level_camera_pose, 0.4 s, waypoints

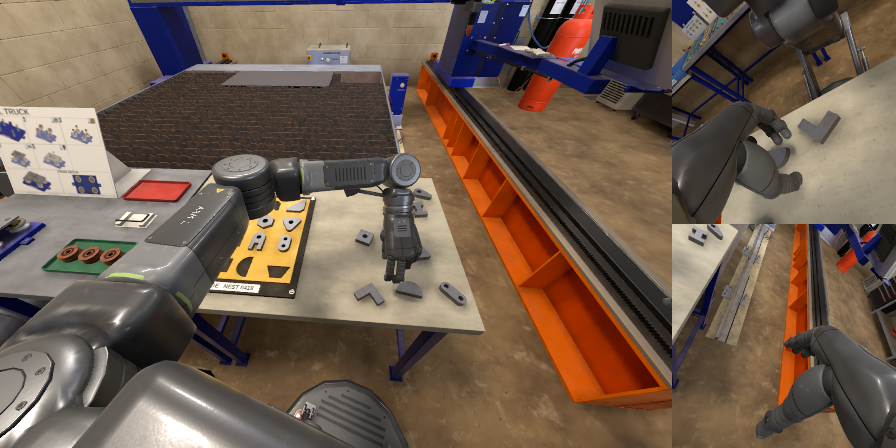R 486 330 87, 0 100 0, 34 0 94, 96, tips 15 -12 123, 21 106 124, 4 106 125, -13 107 122, -28 104 102. L 119 464 296, 0 100 0, -7 0 100, 45, tips 15 -16 125, 24 -76 125, 6 -76 125, -10 -40 66, -21 -39 60. Base. Head 20 45. Camera 1392, -1 73 68, 100 1 0
R622583272500600500534500594096t500500500i500500500m500500500r500500500l500500500 L530616324500600500493500600045t500500500i500500500m500500500r500500500l500500500 B500500500 E500500

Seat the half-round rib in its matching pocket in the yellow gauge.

R621582272500600500534500594096 L543619318500600500519500598045
